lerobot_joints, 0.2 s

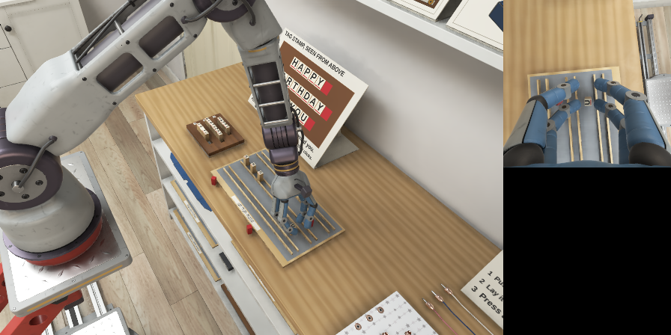R joints 5 53 112 -62 29 -123, 693 -155 68, -3 -43 -90, -100 7 0, 21, tips 18 -19 147, 18 18 147, -18 18 147, -18 -18 147. Torso joints 540. Base. Camera 294 -554 834, 38 59 -72, 85 -53 1
{"j1.pos": 5.3, "j2.pos": 52.6, "j3.pos": 111.9, "j4.pos": -62.2, "j5.pos": 29.4, "j6.pos": -122.9, "grip.pos": 17, "thumb_x.pos": 18.4, "thumb_y.pos": -18.6, "thumb_z.pos": 146.8, "index_x.pos": 18.4, "index_y.pos": 18.3, "index_z.pos": 146.5, "middle_x.pos": -18.4, "middle_y.pos": 18.1, "middle_z.pos": 146.7, "ring_x.pos": -18.4, "ring_y.pos": -18.2, "ring_z.pos": 146.9, "t1.pos": 540.0, "forward.pos": 0.0, "left.pos": 0.0, "turn_left.pos": 0.0}

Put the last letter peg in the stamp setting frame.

{"j1.pos": 5.4, "j2.pos": 54.4, "j3.pos": 111.4, "j4.pos": -64.3, "j5.pos": 28.9, "j6.pos": -120.7, "grip.pos": 15, "thumb_x.pos": 18.4, "thumb_y.pos": -16.7, "thumb_z.pos": 146.8, "index_x.pos": 18.4, "index_y.pos": 16.3, "index_z.pos": 146.5, "middle_x.pos": -18.4, "middle_y.pos": 16.1, "middle_z.pos": 146.7, "ring_x.pos": -18.4, "ring_y.pos": -15.2, "ring_z.pos": 146.9, "t1.pos": 540.0, "forward.pos": 0.0, "left.pos": 0.0, "turn_left.pos": 0.0}
